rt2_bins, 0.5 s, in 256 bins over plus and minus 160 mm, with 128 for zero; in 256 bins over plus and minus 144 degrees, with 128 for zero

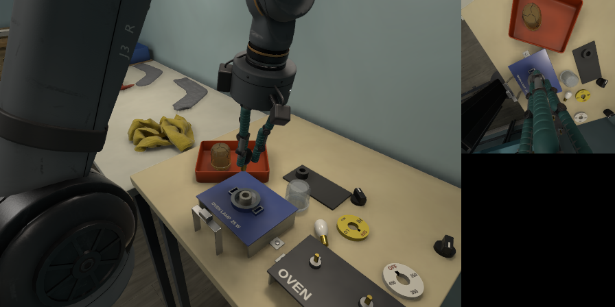R 547 160 145, -3 18 -98, 95 30 3, 24. Camera 235 -182 474, 51 64 -58, 77 -63 -2

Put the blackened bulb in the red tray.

0 168 176 114 133 150 87 217
